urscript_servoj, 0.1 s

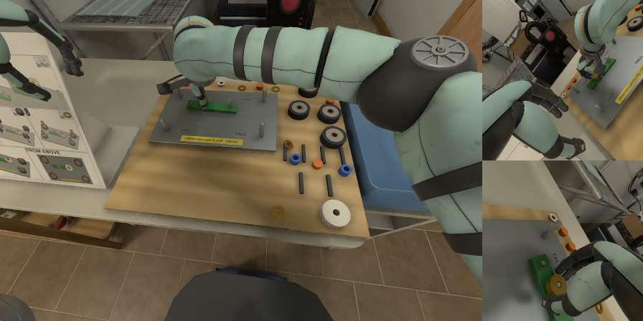R joints 117 13 -84 63 91 -71 77, 602 178 57, 0 0 -100, 90 43 0, 32, tips 12 17 104, 18 61 106, 4 62 105. L joints 106 114 -51 131 134 -92 67, 418 299 243, 0 0 -100, -98 17 0, 42, tips 12 -12 104, 17 -66 105, 3 -67 105. Torso joints 125. Base. Head 7 42. Camera 224 13 392, 51 9 -85, 12 -99 -3
servoj([2.0481, 0.2251, -1.4712, 1.0949, 1.5920, -1.2432, 1.3492]) # right
rq_move(153) # right
set_thumb([0.012, 0.017, 0.104]) # right
set_index([0.018, 0.061, 0.106]) # right
set_middle([0.004, 0.062, 0.105]) # right
servoj([1.8512, 1.9980, -0.8887, 2.2786, 2.3375, -1.6140, 1.1635]) # left
rq_move(122) # left
set_thumb([0.012, -0.012, 0.104]) # left
set_index([0.017, -0.066, 0.105]) # left
set_middle([0.003, -0.067, 0.105]) # left
set_torso([0.125])
set_base([0.000, 0.000, 0.0000])
set_head([0.1273, 0.7303])

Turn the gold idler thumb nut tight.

servoj([1.9344, 0.2609, -1.3075, 1.0442, 1.7071, -1.1174, 0.6565]) # right
rq_move(154) # right
set_thumb([0.013, 0.017, 0.104]) # right
servoj([1.8508, 2.0025, -0.8904, 2.2783, 2.3380, -1.6111, 1.1580]) # left
rq_move(121) # left
set_base([0.000, 0.000, -0.0001])
